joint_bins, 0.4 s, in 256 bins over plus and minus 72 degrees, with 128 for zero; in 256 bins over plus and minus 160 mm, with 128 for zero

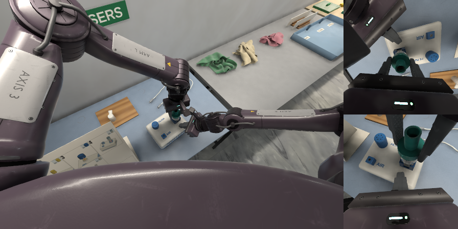R joints 67 54 -114 113 -12 -14 63, 403 -61 886, 29 59 -76, 90 -44 0, 0. L joints 105 -3 -130 89 -49 15 21, 444 -31 947, 1 0 -100, -31 95 -1, 50. Torso joints 833. Base. Camera 117 -5 1526, 48 -1 -88, -2 -100 0

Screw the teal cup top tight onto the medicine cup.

128 128 128 128 128 128 128 0 128 129 128 128 127 127 51 92 128 128 128 128
